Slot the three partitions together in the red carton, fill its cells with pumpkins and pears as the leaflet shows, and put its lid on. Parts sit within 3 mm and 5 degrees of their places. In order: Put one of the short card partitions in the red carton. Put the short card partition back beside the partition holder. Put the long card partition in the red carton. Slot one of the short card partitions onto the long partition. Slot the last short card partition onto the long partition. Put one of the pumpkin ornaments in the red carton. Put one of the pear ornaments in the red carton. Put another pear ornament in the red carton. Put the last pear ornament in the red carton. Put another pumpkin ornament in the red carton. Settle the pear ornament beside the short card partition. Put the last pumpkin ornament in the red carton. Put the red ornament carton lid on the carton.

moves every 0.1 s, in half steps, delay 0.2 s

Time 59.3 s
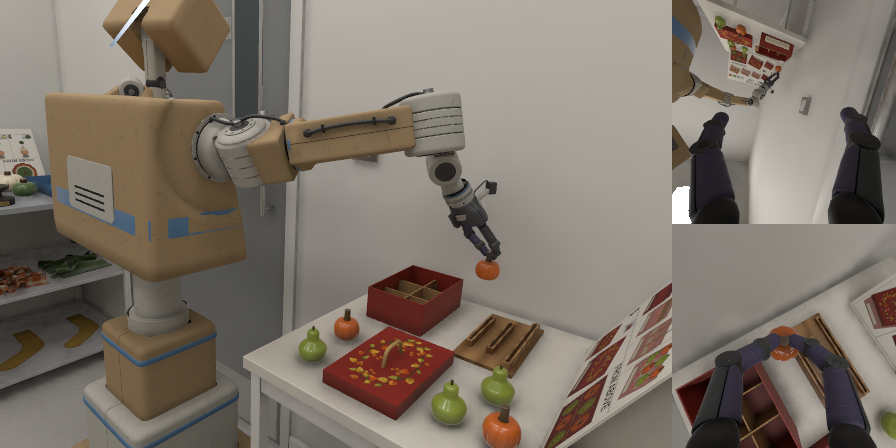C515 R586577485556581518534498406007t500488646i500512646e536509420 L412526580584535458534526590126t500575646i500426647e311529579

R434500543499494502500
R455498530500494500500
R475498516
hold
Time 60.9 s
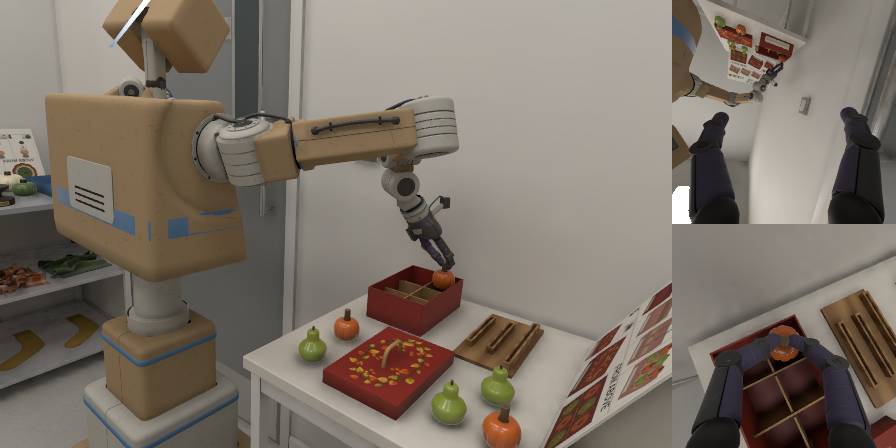C515 R569592497555581521540497408007t500488646i500512646e538512434 L412526581584535458534526590126t500575646i500426647e311529579

R498536496e503522506
R498526496
R499512497
Rt500506497i500490496
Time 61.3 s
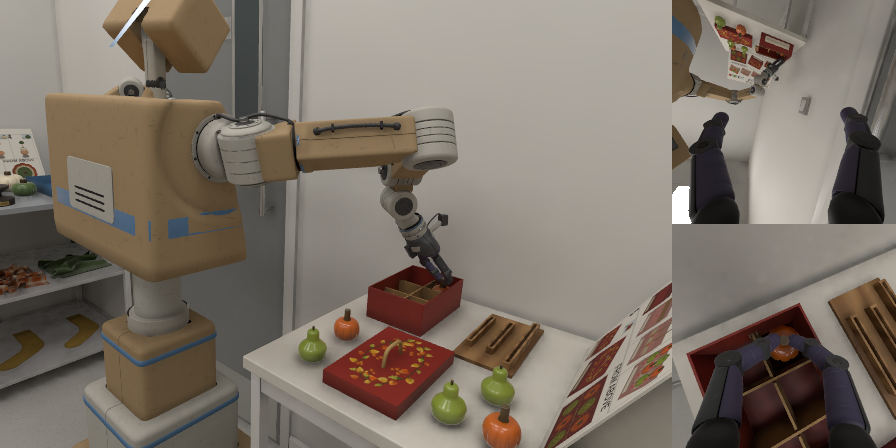C515 R569600497555581521540497408007t500488646i500512646e538515436 L412526581584535458534526590126t500575646i500426647e311529579

Rt500502499i500497499
Rt500499500i500501500
Rt500497500i500503500
hold
hold
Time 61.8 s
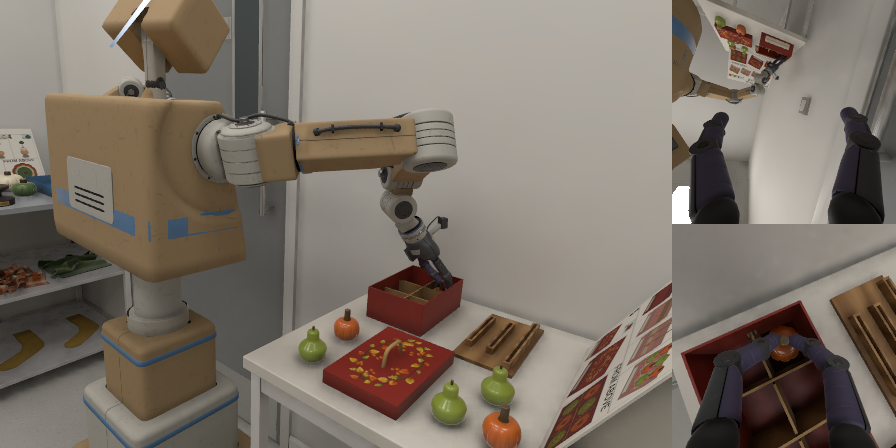C515 R569601497555581521540497408009t500488646i500513647e538516436 L412526581584535458534526590126t500575646i500426647e311529579

hold
hold
hold
R498480499
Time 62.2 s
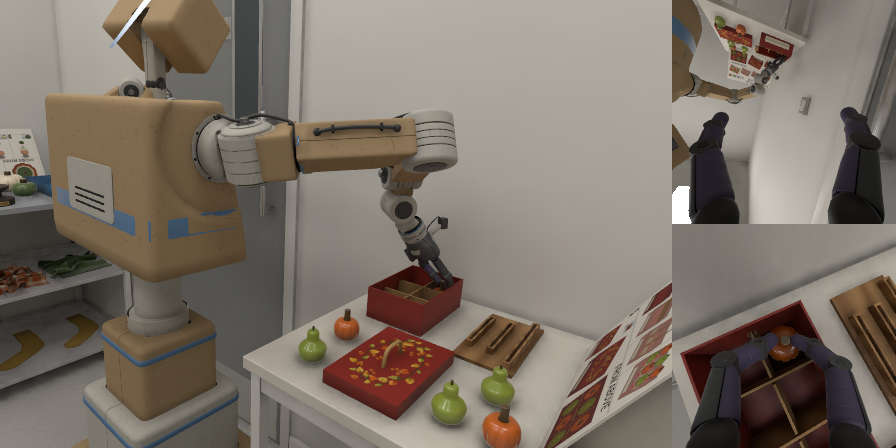C515 R569601497555581521540497408014t500485646i500515647e538516436 L412526581584535458534526590126t500575646i500426647e311529579

R498460499
R499442497
R499432497
R499438497t500499500
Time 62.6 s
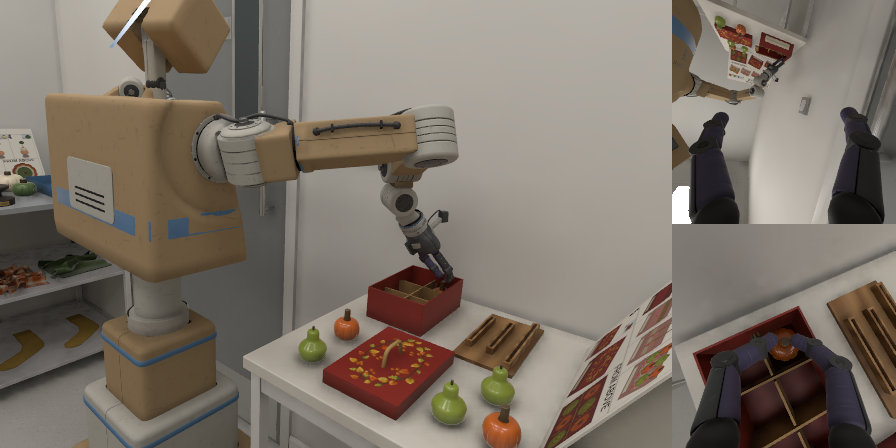C515 R569596497555581521540497408014t500485646i500515646e538514435 L412526581584535458534526590126t500575646i500426647e311529579

R498454499
R501476498
R500490500
hold
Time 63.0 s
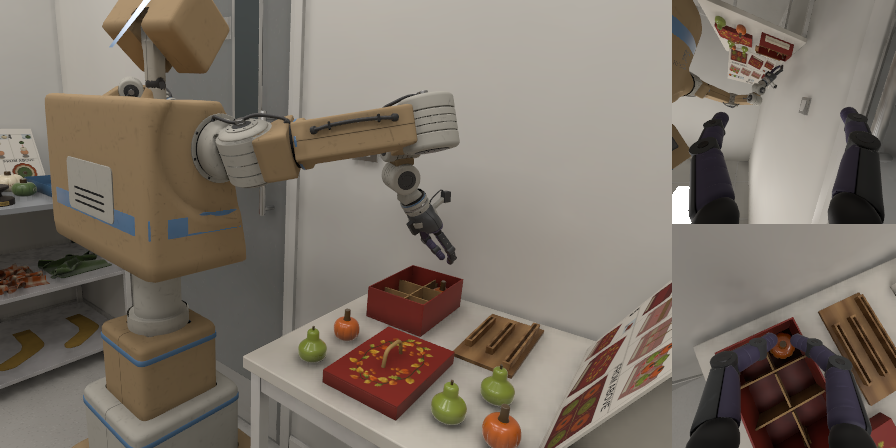C515 R569585497555581521540497408015t500484646i500515646e537509433 L412526581584535458534526590126t500575646i500426647e311529579

hold
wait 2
R500498496
hold
hold
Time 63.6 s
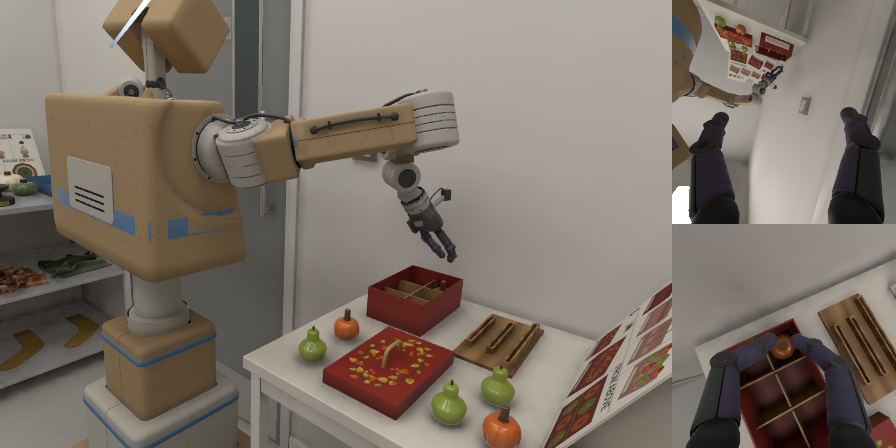C515 R569585497555581521540497408015t500484646i500515646e537508433 L412526581584535458534526590126t500575646i500426647e311529579

hold
B499501497
B497504486
B495508471
B492512456
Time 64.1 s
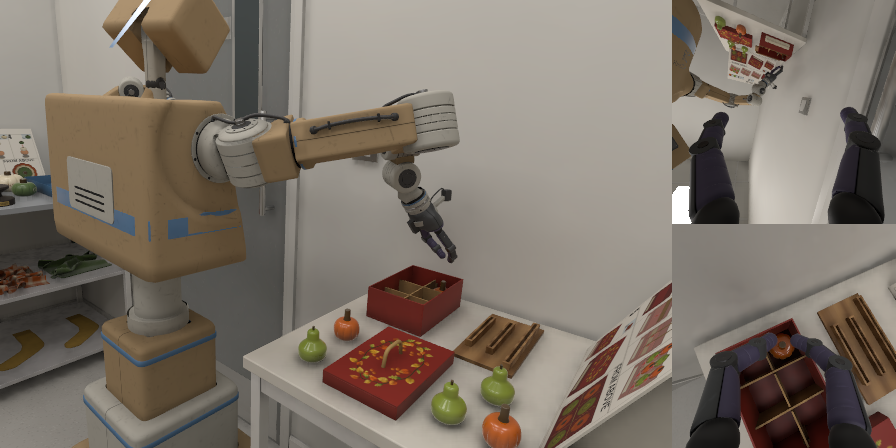C515 R569585495555581521539497408015t500484646i500515646e535508431 L412526581584535458535526590126t500575646i500426647e311529581

B489515443
R497496498 B488518435
B487520430
B487520428
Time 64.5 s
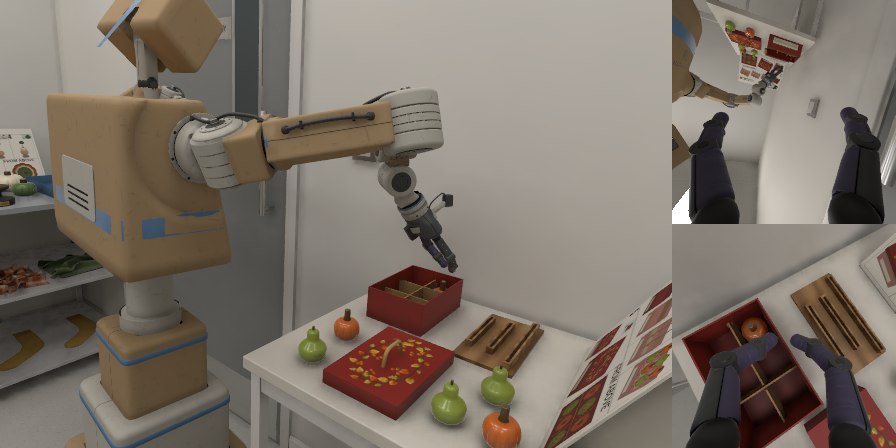C515 R563585473557581513526497403015t500484646i500515646e519508412 L421526580577535446547526584126t500575646i500426647e322529596

B487519429
B488518436
B490515446
B492511459
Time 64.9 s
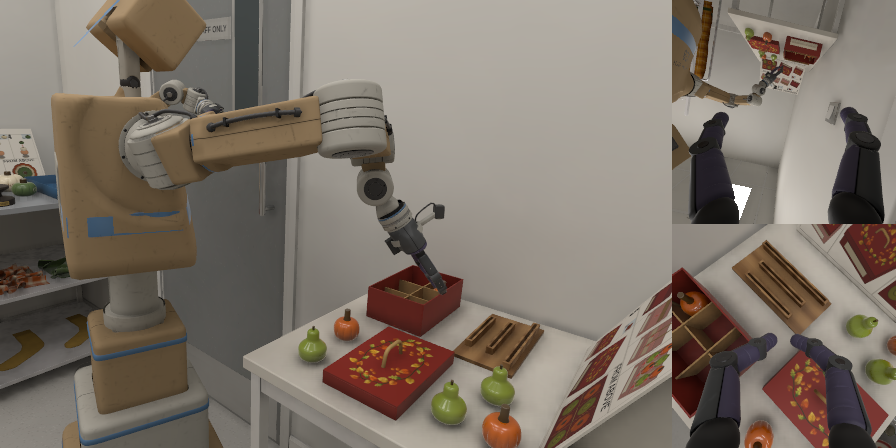C515 R550585443559581501505497400015t500484646i500515646e495509392 L432526577564535432563526573126t500575646i500426647e339529612

B495507473
hold
hold
hold
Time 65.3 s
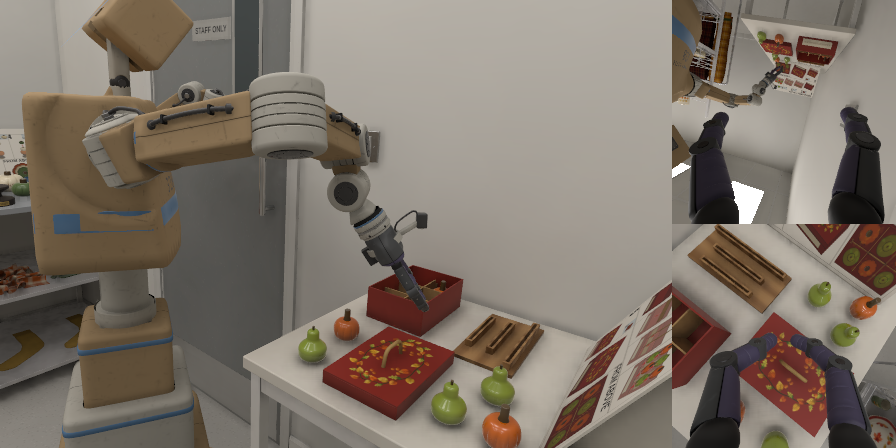C515 R541585429559581495495497400015t500484646i500515646e484509386 L437526574557535425571526566126t500575646i500426647e346529618

hold
hold
R511500488t500492500i500508500
R528504479501500498500t500490500i500510500
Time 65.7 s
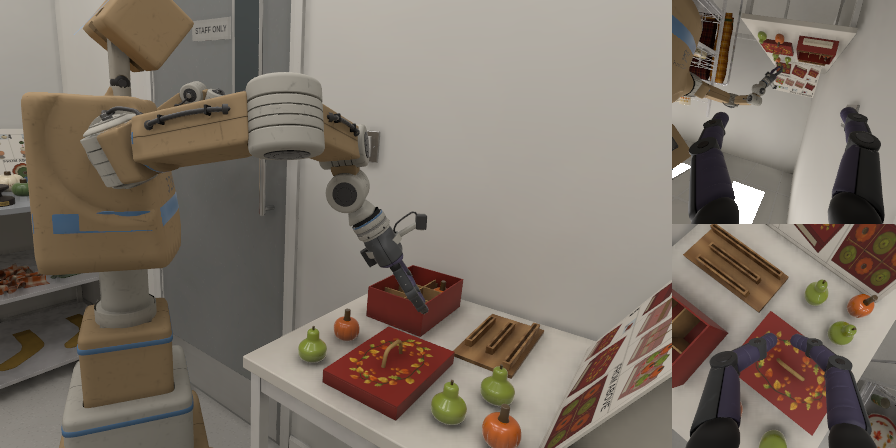C515 R541585429558581495495497400015t500484646i500515646e484509386 L438526574557535425571526566126t500575646i500426647e347529618

R545510466502500497500
R559512453502502497500
R571516444503502495500
R576516442
